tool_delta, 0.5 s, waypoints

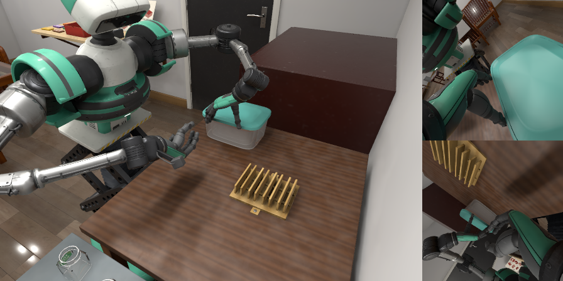R -57 434 663, 48 -24 85, 14 97 19, 24, tips 15 27 124, 23 66 125, 6 67 125, -10 40 66, -21 39 60. L 49 514 842, -2 100 1, 88 2 -47, 96, tips 15 10 124, 21 -104 125, 4 -104 125, -12 -105 122, -28 -101 104. Base. Camera 1427, 0 58 81, 100 0 0

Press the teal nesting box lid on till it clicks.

R500500500500500500499t500500500i500499500m500499500r500499499l500500499 L545501438500500505500t501500500i500501500l500498499 B500500500
